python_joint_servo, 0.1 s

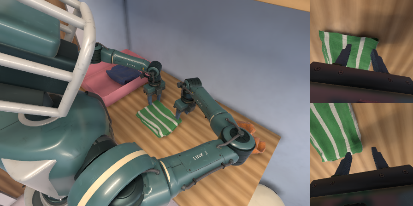R joints 84 25 -93 84 -93 78 -19, 511 -71 830, 3 10 -99, 98 -20 1, 51. L joints 83 28 -96 87 -94 80 140, 494 108 812, -1 -3 -100, 99 -16 -1, 50. Torso joints 330. Base. Camera 19 -340 1475, 50 47 -72, 70 -72 2
right.servo_j([1.462, 0.430, -1.630, 1.466, -1.629, 1.354, -0.331])
right.gripper.move(0.051)
left.servo_j([1.455, 0.494, -1.676, 1.521, -1.640, 1.392, 2.442])
left.gripper.move(0.050)
torso.move(0.330)
base.move(0.000, 0.000, 0.000)

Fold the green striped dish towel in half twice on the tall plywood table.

right.servo_j([1.457, 0.426, -1.629, 1.455, -1.622, 1.355, -0.347])
left.servo_j([1.452, 0.483, -1.673, 1.495, -1.633, 1.393, 2.434])
